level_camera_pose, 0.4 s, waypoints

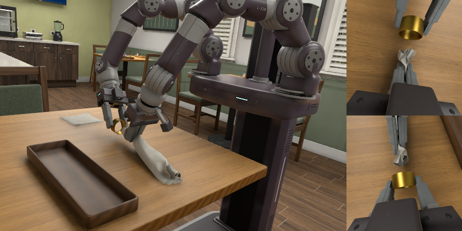R -159 285 870, 33 75 -57, -75 -16 -64, 48. L -96 294 796, -31 87 38, 76 -1 65, 8. Base. Camera 332, 3 26 96, 99 -10 0
R460571467533575443425484436048 L476574449469587538576499565008 B500500500

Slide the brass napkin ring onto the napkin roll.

R463572464533575443425484436038 L476574449469587538576499565007
